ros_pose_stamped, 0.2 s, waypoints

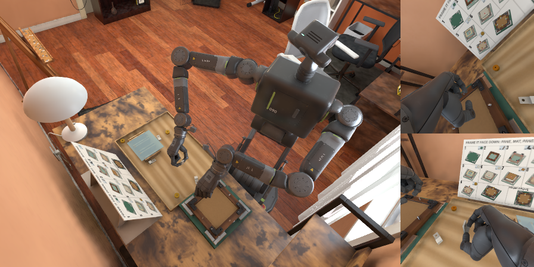R 405 -296 68, 15 58 -80, 97 -24 0, 4, tips 18 33 106, 19 59 108, 6 45 66, -10 42 59, -22 41 53. L 478 -114 112, 8 17 -98, -97 24 -3, 10, tips 18 -29 106, 18 -65 108, 6 -44 74, -10 -40 66, -22 -39 59. Base. Camera 893 35 1145, -53 -27 -81, -56 82 8
right_pose: {position: {x: 0.4051, y: -0.2959, z: 0.0679}, orientation: {x: -0.749, y: -0.584, z: -0.248, w: 0.192}}
right_gripper: {position: 0.0044}
right_thumb: {thumb_x: 0.0176, thumb_y: 0.0326, thumb_z: 0.1064}
right_index: {index_x: 0.0185, index_y: 0.0595, index_z: 0.1083}
right_middle: {middle_x: 0.0062, middle_y: 0.0445, middle_z: 0.0656}
right_ring: {ring_x: -0.0098, ring_y: 0.0423, ring_z: 0.0586}
right_little: {little_x: -0.0219, little_y: 0.0411, little_z: 0.0532}
left_pose: {position: {x: 0.4784, y: -0.1143, z: 0.1119}, orientation: {x: -0.616, y: 0.782, z: 0.045, w: 0.084}}
left_gripper: {position: 0.0099}
left_thumb: {thumb_x: 0.0176, thumb_y: -0.0292, thumb_z: 0.1062}
left_index: {index_x: 0.0178, index_y: -0.0647, index_z: 0.1076}
left_middle: {middle_x: 0.0062, middle_y: -0.0437, middle_z: 0.0740}
left_ring: {ring_x: -0.0101, ring_y: -0.0402, ring_z: 0.0663}
left_little: {little_x: -0.0216, little_y: -0.0393, little_z: 0.0593}
base: {forward: 0.0000, left: 0.0000, turn_left: 0.000}

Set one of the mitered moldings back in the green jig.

right_pose: {position: {x: 0.4050, y: -0.2956, z: 0.0677}, orientation: {x: -0.749, y: -0.584, z: -0.248, w: 0.192}}
right_gripper: {position: 0.0000}
right_thumb: {thumb_x: 0.0176, thumb_y: 0.0345, thumb_z: 0.1054}
right_index: {index_x: 0.0192, index_y: 0.0553, index_z: 0.1063}
right_middle: {middle_x: 0.0062, middle_y: 0.0445, middle_z: 0.0657}
right_little: {little_x: -0.0210, little_y: 0.0411, little_z: 0.0529}
left_pose: {position: {x: 0.4570, y: -0.1221, z: 0.0899}, orientation: {x: -0.612, y: 0.786, z: 0.053, w: 0.072}}
left_gripper: {position: 0.0101}
left_thumb: {thumb_x: 0.0176, thumb_y: -0.0290, thumb_z: 0.1063}
left_index: {index_x: 0.0178, index_y: -0.0648, index_z: 0.1076}
left_middle: {middle_x: 0.0061, middle_y: -0.0444, middle_z: 0.0742}
left_ring: {ring_x: -0.0102, ring_y: -0.0402, ring_z: 0.0664}
left_little: {little_x: -0.0205, little_y: -0.0389, little_z: 0.0595}
